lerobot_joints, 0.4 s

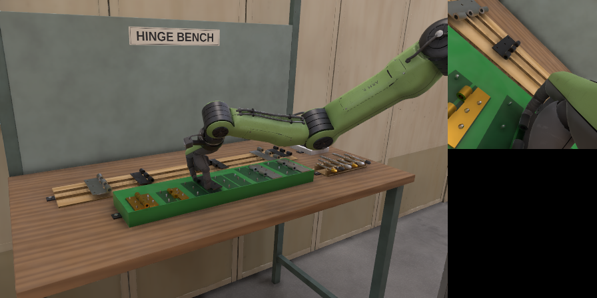R joints 25 42 75 -102 72, 460 -573 59, -13 0 -99, -6 -100 1, 33, tips 11 14 124, 13 79 125, 6 45 63, -10 43 55. Torso joints 742. Base. Camera 934 204 431, -55 -78 -29, -82 58 2
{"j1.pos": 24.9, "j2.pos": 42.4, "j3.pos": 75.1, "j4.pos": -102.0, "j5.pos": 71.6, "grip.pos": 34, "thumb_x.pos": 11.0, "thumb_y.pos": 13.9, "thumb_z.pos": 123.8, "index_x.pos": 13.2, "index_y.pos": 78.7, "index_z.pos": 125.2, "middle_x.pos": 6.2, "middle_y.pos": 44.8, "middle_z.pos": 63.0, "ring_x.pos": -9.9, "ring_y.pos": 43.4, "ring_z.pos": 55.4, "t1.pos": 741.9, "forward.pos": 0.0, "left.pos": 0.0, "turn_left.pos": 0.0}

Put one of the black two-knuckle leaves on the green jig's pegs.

{"j1.pos": 24.3, "j2.pos": 42.3, "j3.pos": 74.8, "j4.pos": -100.9, "j5.pos": 72.3, "grip.pos": 18, "thumb_x.pos": 16.0, "thumb_y.pos": 50.9, "thumb_z.pos": 113.8, "index_x.pos": 18.9, "index_y.pos": 43.4, "index_z.pos": 114.7, "middle_x.pos": 6.2, "middle_y.pos": 44.8, "middle_z.pos": 62.9, "ring_x.pos": -9.9, "ring_y.pos": 43.5, "ring_z.pos": 55.3, "t1.pos": 741.9, "forward.pos": 0.0, "left.pos": 0.0, "turn_left.pos": 0.0}
